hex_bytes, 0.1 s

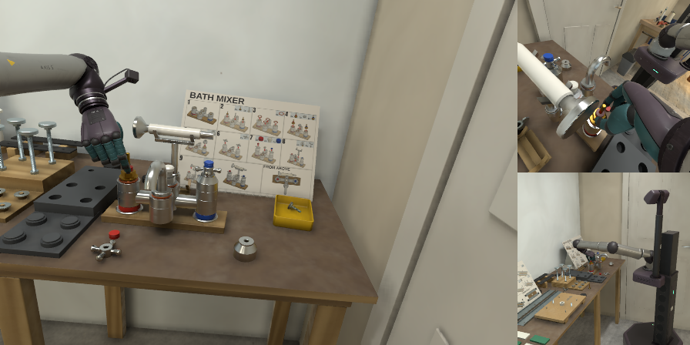R -266 278 658, 34 93 10, 38 -4 -92, 7, tips 15 31 124, 15 61 125, 6 44 73, -10 40 65, -22 39 58. Base. Camera 407, 4 36 93, 99 -12 0

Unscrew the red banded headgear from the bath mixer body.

8008008008048017F2FFF8008008008008008008008027ED8008007EB8078077EF800800800
